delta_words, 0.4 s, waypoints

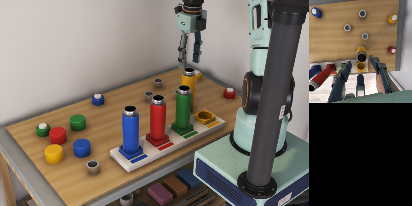R 135 635 1351, 0 100 -1, 68 1 73, 68. Base. Camera 864, 1 52 86, 100 -1 0

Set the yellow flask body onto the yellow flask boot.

R right 3 down 6 away 6 tipaway 1 close 1 B500500500
